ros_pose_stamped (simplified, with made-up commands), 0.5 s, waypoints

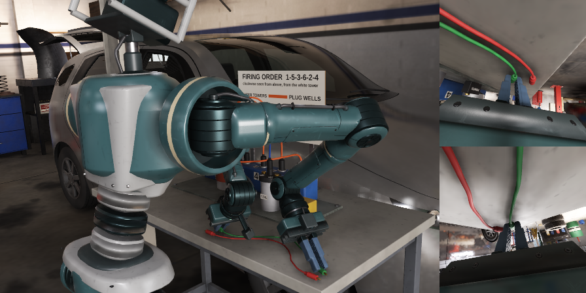R 309 -273 836, -24 -67 -70, 94 -34 0, 10. L 308 71 836, 24 69 -69, -94 33 0, 10. Base. Camera -452 -814 1330, 64 73 -22, 74 -67 -5
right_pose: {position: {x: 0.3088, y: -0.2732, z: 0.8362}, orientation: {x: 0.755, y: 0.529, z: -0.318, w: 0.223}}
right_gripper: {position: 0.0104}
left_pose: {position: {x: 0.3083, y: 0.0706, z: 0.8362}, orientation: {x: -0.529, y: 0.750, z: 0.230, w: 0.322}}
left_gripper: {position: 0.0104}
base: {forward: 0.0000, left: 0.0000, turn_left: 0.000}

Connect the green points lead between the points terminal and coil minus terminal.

right_pose: {position: {x: 0.3270, y: -0.2120, z: 0.8903}, orientation: {x: 0.844, y: 0.465, z: -0.191, w: 0.186}}
right_gripper: {position: 0.0004}
left_pose: {position: {x: 0.3213, y: 0.0968, z: 0.8786}, orientation: {x: -0.648, y: 0.712, z: 0.118, w: 0.243}}
left_gripper: {position: 0.0004}
base: {forward: 0.0000, left: 0.0001, turn_left: 0.000}
